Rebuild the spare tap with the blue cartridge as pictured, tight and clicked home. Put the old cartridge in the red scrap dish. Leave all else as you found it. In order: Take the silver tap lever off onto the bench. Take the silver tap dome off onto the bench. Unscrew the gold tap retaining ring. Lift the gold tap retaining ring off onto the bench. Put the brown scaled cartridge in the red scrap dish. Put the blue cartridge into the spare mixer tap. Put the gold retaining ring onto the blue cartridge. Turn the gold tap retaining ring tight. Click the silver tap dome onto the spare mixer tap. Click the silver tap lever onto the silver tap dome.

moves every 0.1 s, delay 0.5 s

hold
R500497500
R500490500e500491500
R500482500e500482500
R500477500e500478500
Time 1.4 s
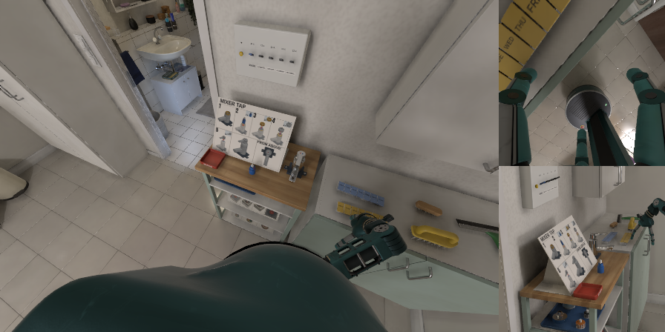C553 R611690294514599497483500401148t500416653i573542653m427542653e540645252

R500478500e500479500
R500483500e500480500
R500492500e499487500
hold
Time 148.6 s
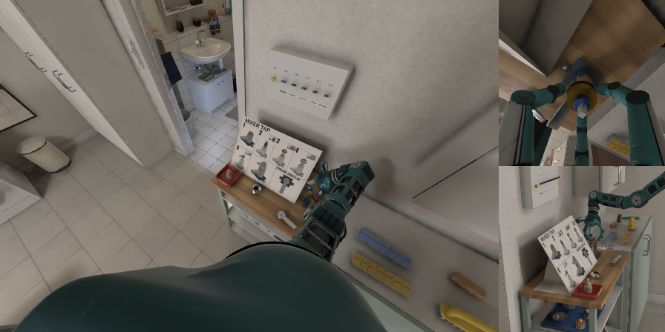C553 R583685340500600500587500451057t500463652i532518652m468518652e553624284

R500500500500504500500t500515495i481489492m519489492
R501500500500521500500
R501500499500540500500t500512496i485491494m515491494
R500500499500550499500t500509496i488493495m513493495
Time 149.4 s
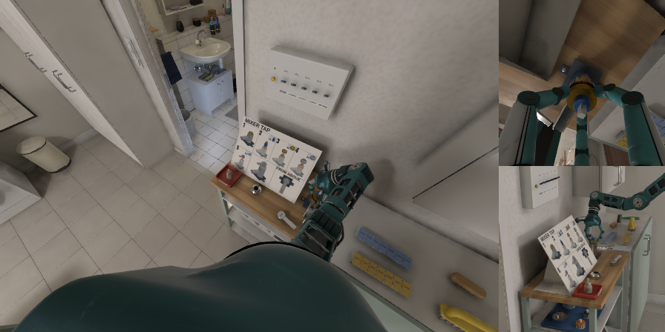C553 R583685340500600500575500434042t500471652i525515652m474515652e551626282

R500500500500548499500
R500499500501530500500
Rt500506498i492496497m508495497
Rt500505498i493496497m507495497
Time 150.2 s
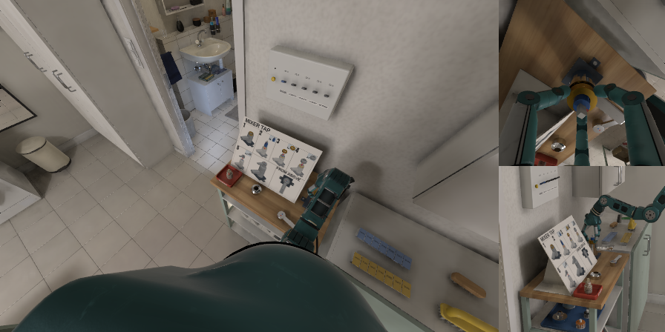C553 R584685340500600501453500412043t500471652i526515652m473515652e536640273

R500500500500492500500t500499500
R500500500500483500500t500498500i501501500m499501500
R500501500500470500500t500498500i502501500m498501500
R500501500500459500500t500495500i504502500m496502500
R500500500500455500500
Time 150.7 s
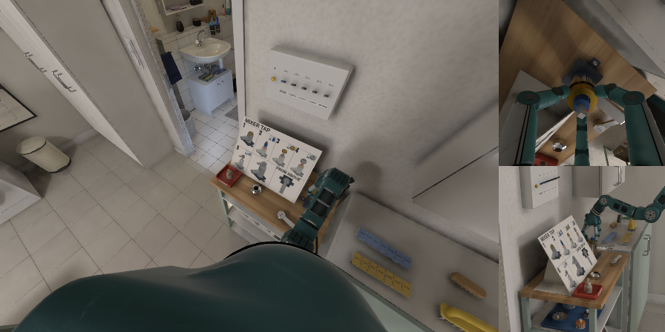C553 R583685340500600501454500411045t500470652i526515652m473516652e535640273

R500500500500454500500m498501500
R501500500500454501500
R501499500500453501500t500499500i501501500
R501499500500453500500
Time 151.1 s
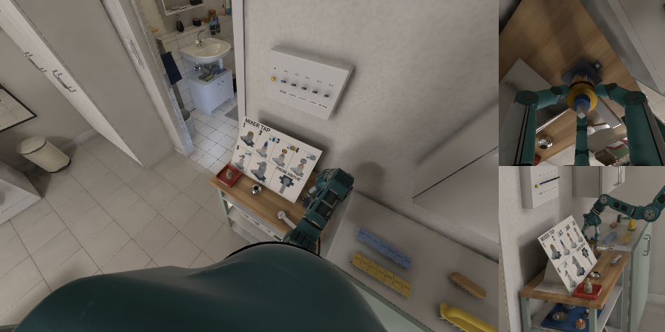C553 R583685340500600500478500402048t500468652i528516652m471517652e537639273

R500500500500457500500
R499500501500473501500
hold
R500499500500499500500
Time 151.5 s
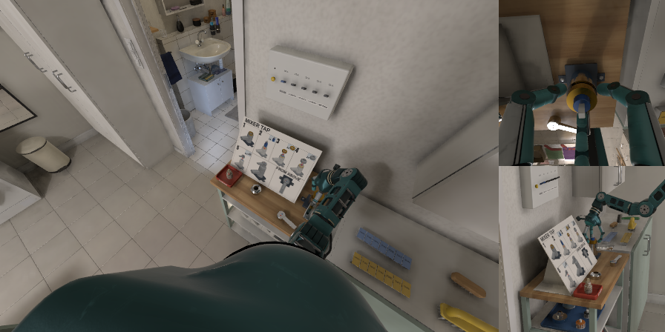C553 R583686340500600500545500411056t500464652i531518652m468518652e545634277

hold
hold
Rt500502500i498499500m502499500
Rt500505500i496498500m504498500
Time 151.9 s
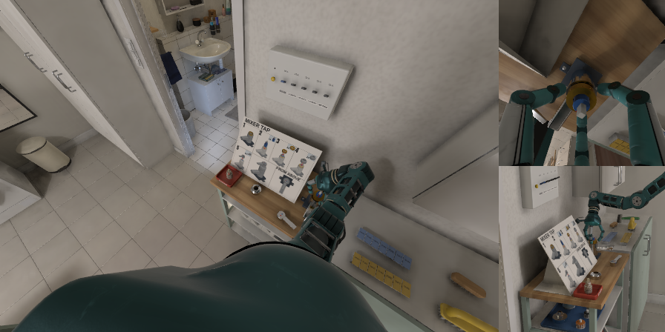C553 R583685340500600500587500450057t500463652i532518652m468518652e552624284

Rm504498500
Rt500505500i496498500m504498500
Rt500503499i496498499m504497499
Rt500510497i487492495m513492495
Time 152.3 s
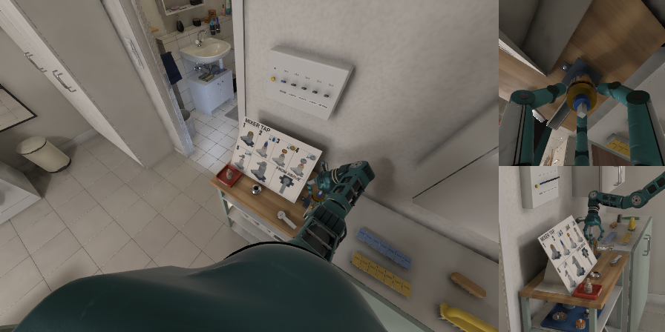C553 R583685340500600500587500451057t500463652i532518652m468518652e553624284

R500500500500504500500t500517493i479488490m521488490
R500500500500521500500t500516494i481489491
R500500500500540500500t500514495i483490493m518490492
R500499500500550499500t500513496i485491494m517490493
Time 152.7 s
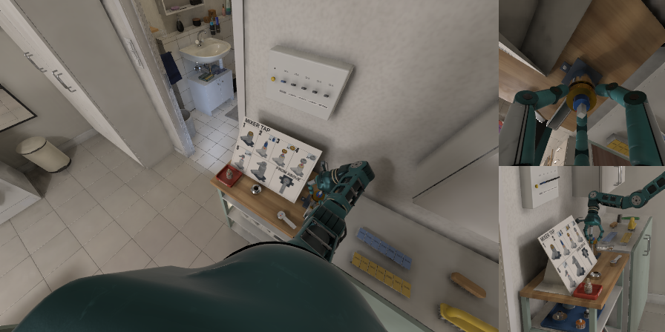C553 R583685340500600500587500451048t500468652i528516652m472516652e553624284

R500499500500552499500t500512496m516491493
R500500500500552500500i486492494m515491494
R500500500500551500500t500511496m514491494
R500500500500551499500i487492495m514492494
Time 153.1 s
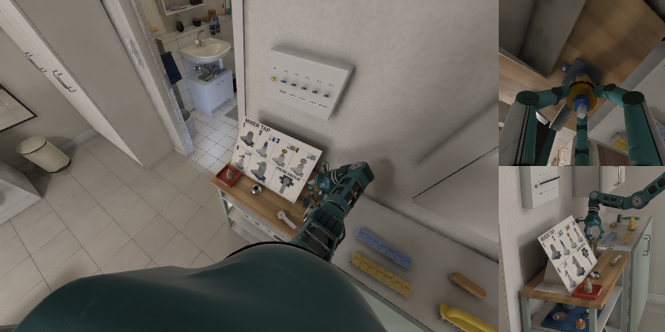C553 R583685340500600500580500440042t500470652i525514651m474515652e551626282

R500499500500548499500t500510497i488493496m513492495
R500499501501530500500
R500499501501511500500m513492495
Rt500509497i488493495m512493495
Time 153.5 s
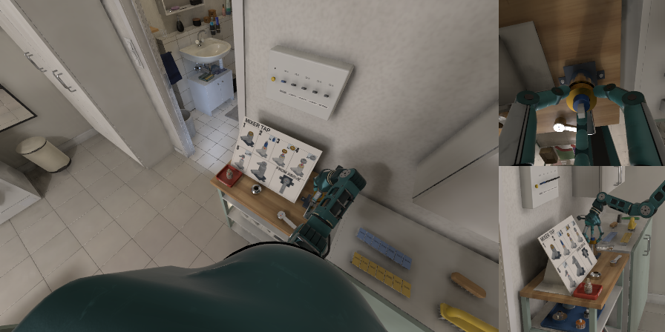C553 R583685340500600500516500401042t500470652i525515651m474515652e542637275

Rt500508497i490494496m511493496
Rt500506498i493495497m508495497
R500500501499499500500t500502499i497498499m503498499
R500500501499497500500t500499500i501500500m499500500
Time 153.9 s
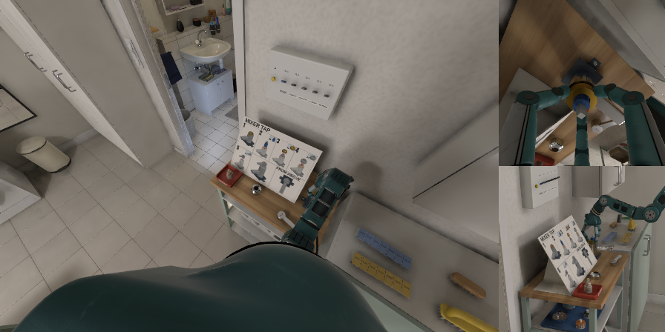C553 R583685340500600500455500411043t500470652i526515652m474515652e536640273

R500500500500491500500t500499500
R500500500500483500500t500498500i501501500m499501500
R500501500500470501500t500497500i502501500m498501500
R500501500500459501500t500496500i503502500m497502500
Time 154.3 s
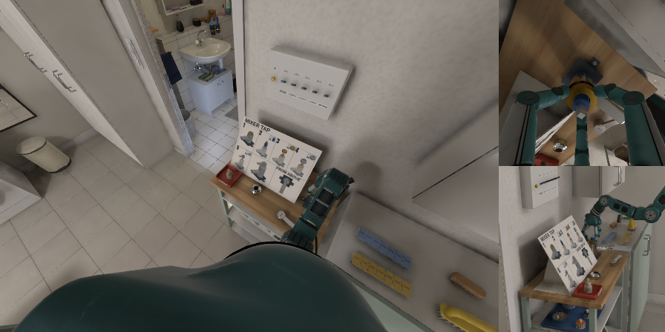C553 R583685340500600500453500412043t500470652i526515652m474515652e535640273

R500500499500454500500
R500500499500453500500t500498500i502501500
R501500500500454501500t500498500i502501500m499501500
R501500501500454501500
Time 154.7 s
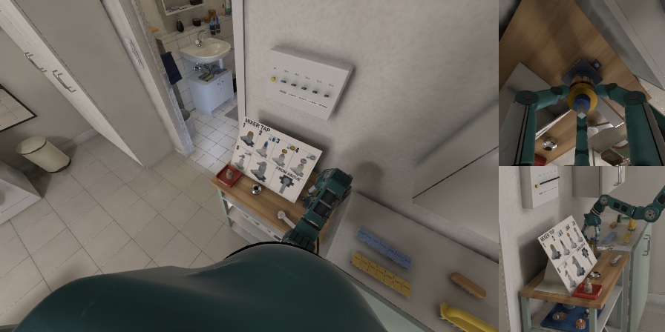C553 R583685340501600500470500405048t500468652i528516652m472516652e536640273

R501499501500454500500
R500499500500457500500
R499499500500473501500
R499500500500490501500
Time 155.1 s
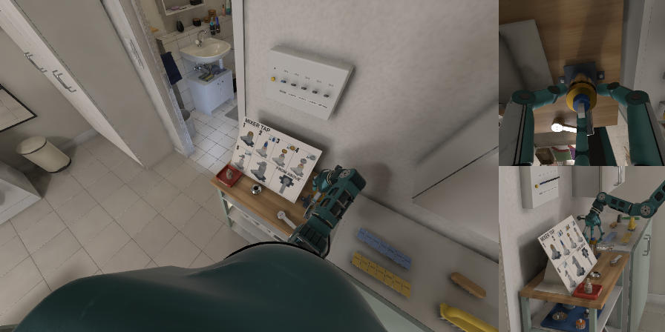C553 R583686340501600500537500407054t500464652i531518652m469518652e543636275

R500500500
hold
Rt500502500i498499500m502499500
Rt500504500i496498500m504498500
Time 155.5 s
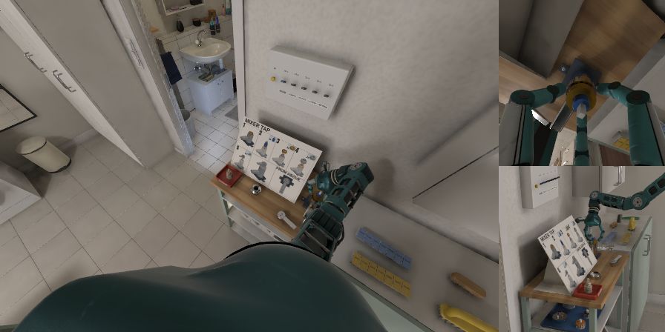C553 R583685340500600500585500448056t500463652i532518652m469518652e551626283

hold
Rt500504500i496498500m504498500
Rt500502500i497498499m504498499
Rt500511497i486492495m515492495
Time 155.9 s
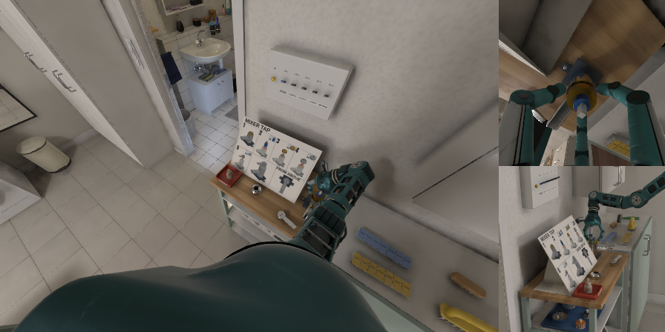C553 R583685340500600500587500451056t500463652i532518652m469518652e553624284

Rt500518493i477487489m523486489
Rt500518493i478487489m523486488
R500500500500503500500t500515494i481489491m520488490
R500500500500521499500t500513495i483490493m517490492
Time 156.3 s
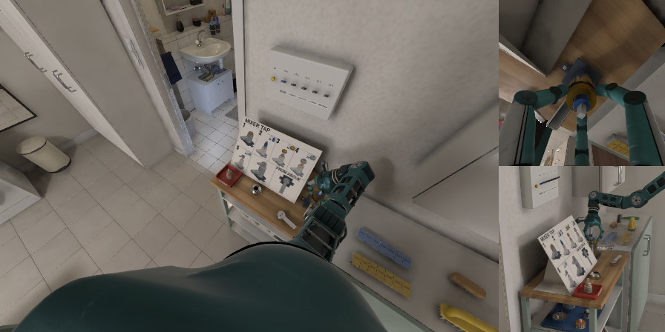C553 R583685340500600500587500451047t500468652i527516652m472516652e553624284

R500499500500541499500t500512496i485491494m516491493
R500499500500550500500t500511496i486492494m515491493
R500500500500552500500m514492494
R500500500500552500500t500510497i487492495
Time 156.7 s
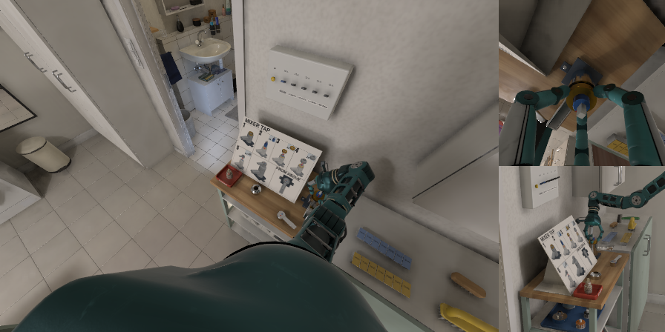C553 R583686340499600500587500450042t500470652i525514651m475515652e553624284

R500500500500552500500i488492495m513492495
R500500501500551499500
R500499501500548499500
R500499501501530499500
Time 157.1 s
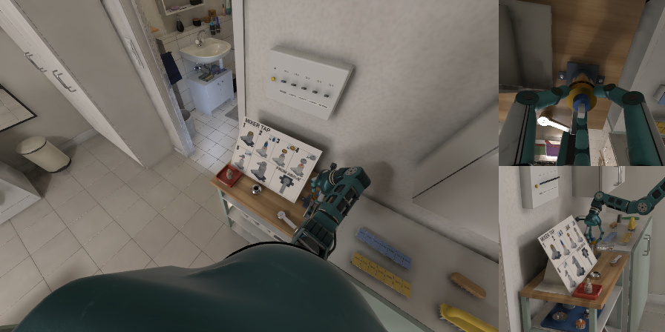C553 R583686340500600500544500410042t500470652i525514651m475515652e547632278

Rt500509497i489493496m513492495
R500499501500501500500m512493495
Rt500508497i489493496
Rt500506498i492495497m509495497
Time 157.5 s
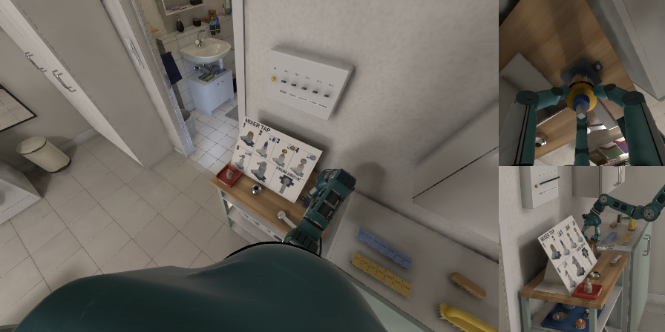C553 R583686340500600500469500405043t500470652i525515651m474515652e538639273

Rt500502499i497498499m503498499
R501500501500498500500t500499500i501500500m499500500
R501500501500491500500t500499500
R500500501500482501500t500498500i501501500m499501500
R500501500499470501500t500497500i502501500m499501500
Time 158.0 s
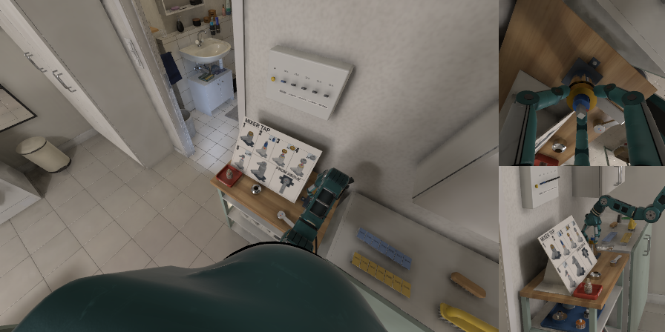C553 R583685340500600500453500412043t500470652i526515652m474515652e535641273

R500501499499459500500t500497500i503502500m497502500
R500500499500454500500
R500500500500453501500t500498500
R500500500500454501500i502501500m498501500
R500500500500454501500
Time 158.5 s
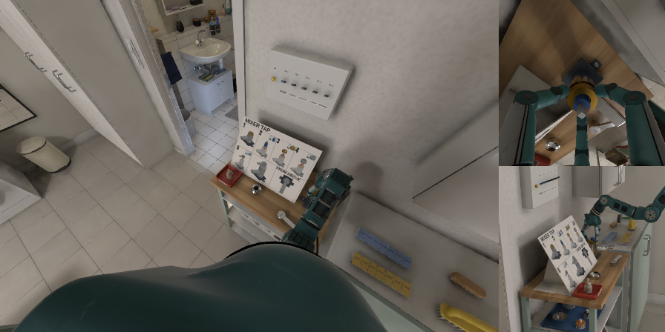C553 R583685340500600501465501406047t500468652i528516652m472516652e536640273

R501500500500453501500t500499500
R501499501500457500500t500499501
R500499501501473500500
hold
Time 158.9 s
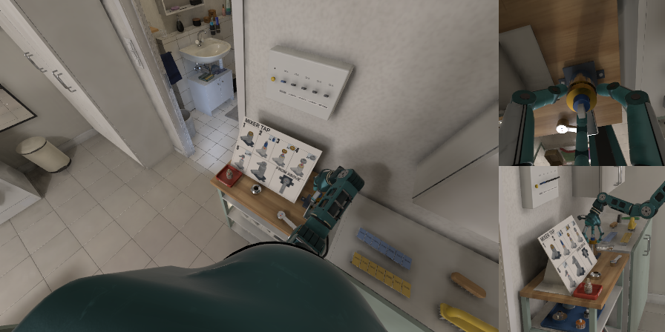C553 R583686340501600500529499404054t500465652i530518652m469518652e543636276

hold
hold
Rt500504500i498499500m502499500
R500500500t500506500i496498500m504497500
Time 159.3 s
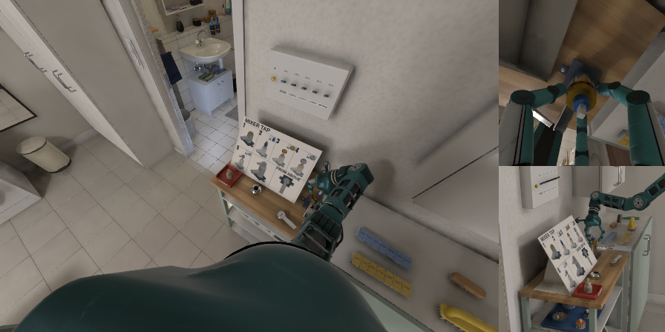C553 R583686340500600500583500444057t500464652i532518652m468518652e551626283

Rt500506500
Ri496498500m504498500
Rt500503499i498499499m503498499
Rt500507497i493496497m508496497
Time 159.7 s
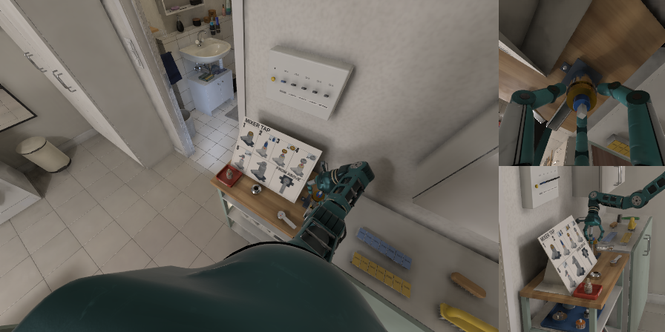C553 R583685340500600501587500451057t500463653i532518652m468518652e553624284

R500500500500503500500t500510496i489494496m512493495
R501500500499521500500m511494496
R501500500499541500500t500511496i489493496m513493495
R500499499500550500500
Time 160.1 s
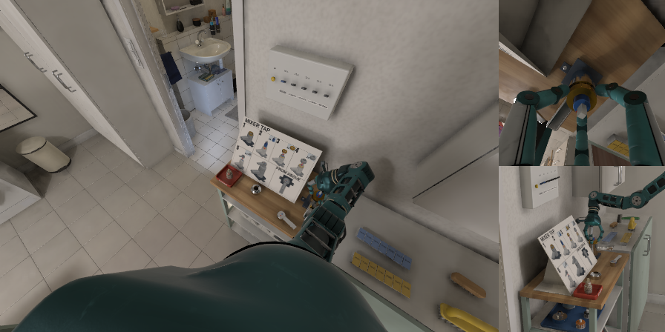C553 R583685340500600501587500451047t500469653i528516652m472516653e552624284

R500499499501551499500
R500500500500551499500
R500500500500551500500
R500499500500551500500
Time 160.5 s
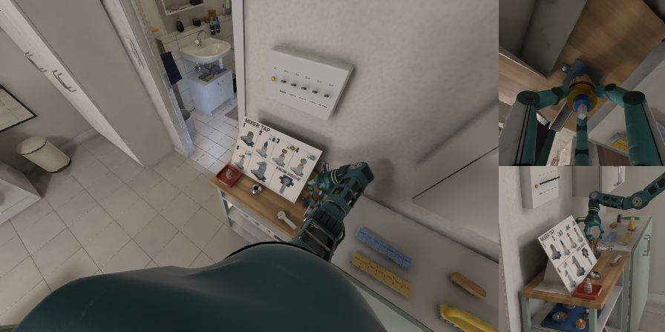C553 R583686340500600500580500440043t500470652i525515651m473515652e551626282

R500499500501548499500
R500499500501530499500
R500499500500511500500
hold
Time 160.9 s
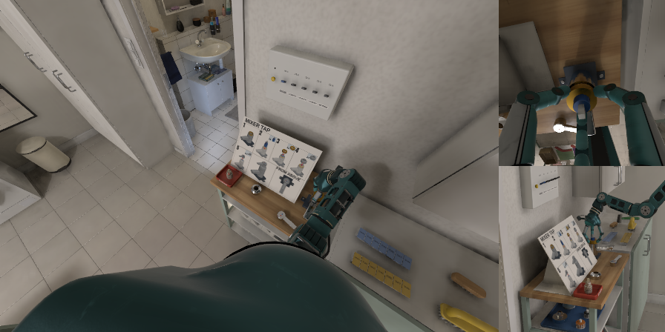C553 R583686340500600499517499401043t500471652i525515651m474515652e542637275

hold
Rt500508498i492495498m509494497
R500499500500498500500t500503499i497498499m503498499
R500499500500491500500t500499500i501500500m499500500
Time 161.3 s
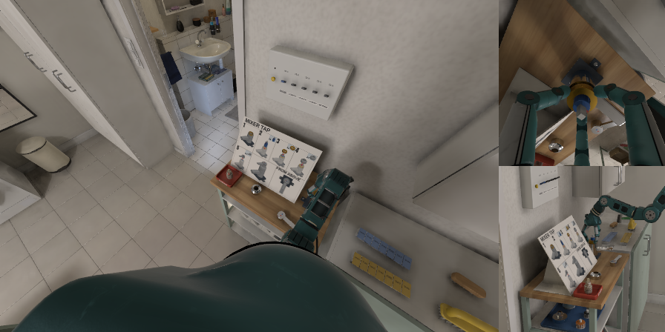C553 R583686340500600500455501411043t500471652i526515651m474515652e535640273

R500500500500483500500t500499500
R500500500500470500500t500498500i501501500m499501500
R500501500500459500500t500498500i502501500m498501500
R500500500500455501500t500497500i503502500m497502500
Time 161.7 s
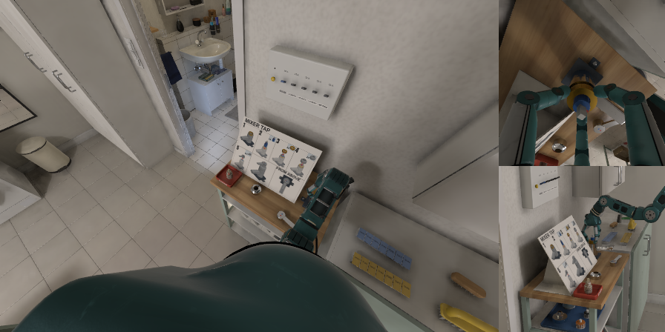C553 R583686340500600500453500412043t500471652i526515651m474515652e535640273

R500500500500454501500t500497500i502501500
R501500500500453500500t500497500i502501500
R500500500500453500500
R500500500500454501500t500498500i502501500
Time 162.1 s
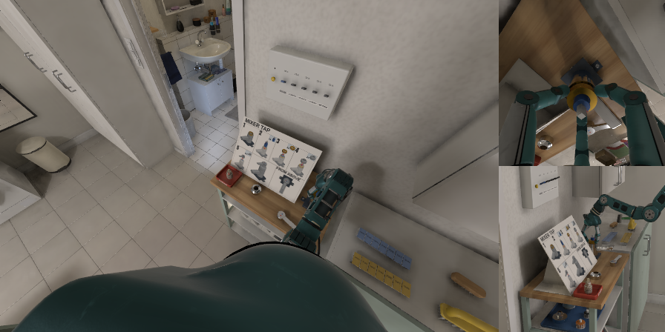C553 R583686340500600500478500402047t500469652i527516652m472516652e537639273

R500500500500457501500m499500500
R500499500500473501500
R500499500500490500500
hold
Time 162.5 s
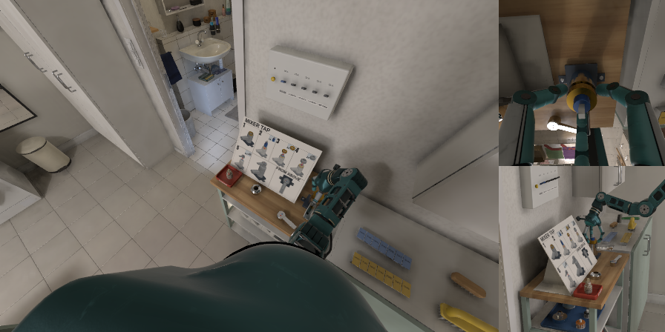C553 R583686340500600500545499411054t500465652i530517652m469518652e545634277

hold
hold
hold
Rt500505500i497498500m504498500
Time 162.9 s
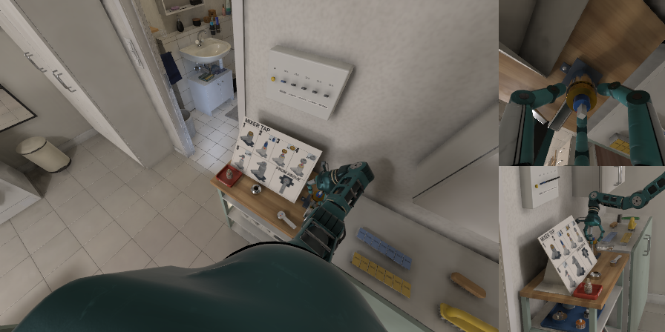C553 R583686340500600500586500450057t500463652i532518652m469518652e552624284

hold
Rt500505500m504498500
Rt500505500i497498500m504498500
Rt500505500m504498500
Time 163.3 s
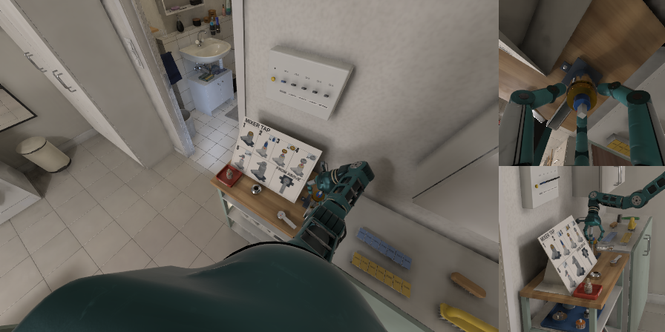C553 R583685340500600500587500451057t500463652i532518652m468518652e553624284

Rt500499500i497498501m499500500
Ri497498501
Ri500500501
Rt500515495i485491493m517490493
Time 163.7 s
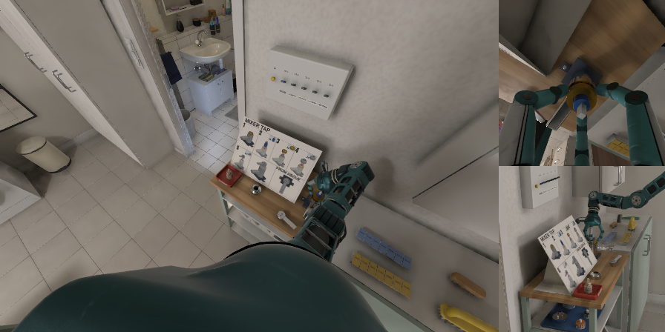C553 R583686340500600500587500451049t500468652i529517652m472516652e552624284

Rt500528488i470483482m532481482
Rt500536481i461477471m541477472
hold
R500499500500511500500i462478473
R500499500500531500500
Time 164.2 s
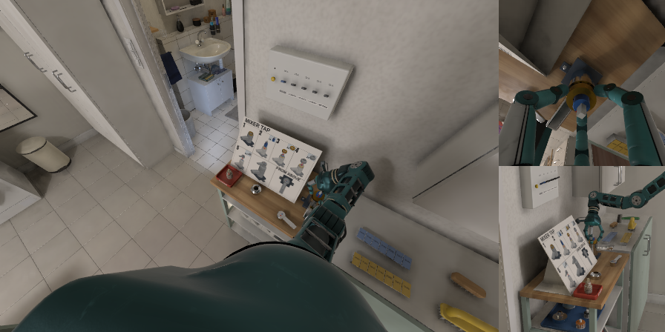C553 R583686340500600500587500451046t500468652i526515653m472516652e552624284

R500499500500545499500
R500499500500550499500
R499499500501550500500
R499499500501550500500
R499499500500545499500
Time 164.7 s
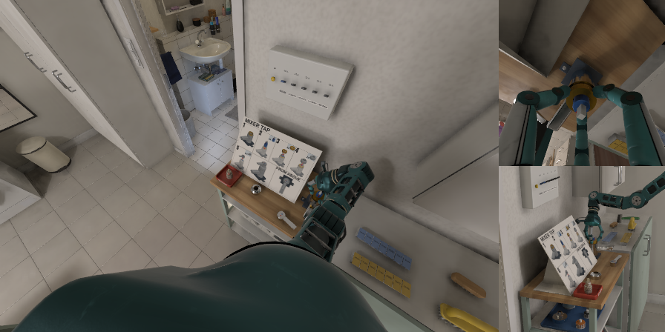C553 R583686340500600500584500445041t500471652i524514651m475515651e552625283

R499499501500536499500
R500499501500530500500
R500499501500528500500
R500499501500521499500
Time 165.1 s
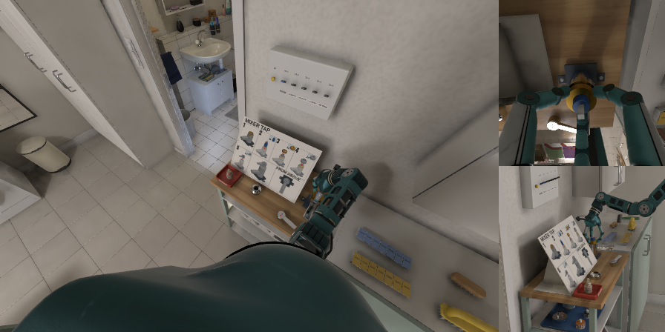C553 R583686340500600500528500404041t500471652i524514651m475515651e543636276

R500499501500510499500
hold
hold
Rt500527487i470483482m532482481
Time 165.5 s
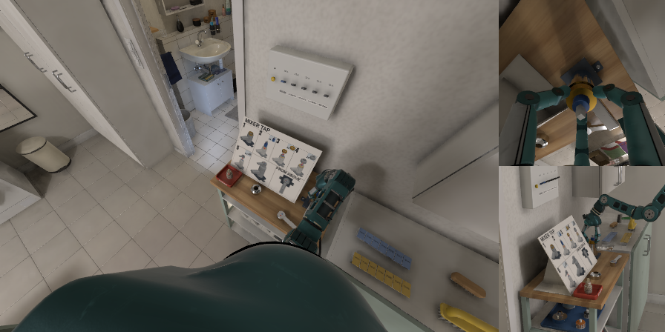C553 R583686340499600500471500404041t500471652i524514651m475515651e537640273

Rt500509497i489494496m512493496
R500499501499499500500t500499500i500500501m500500501
R500499501499497500500t500499500i501500500m499500500
R500500501500491500500t500499499i501500499m499501499
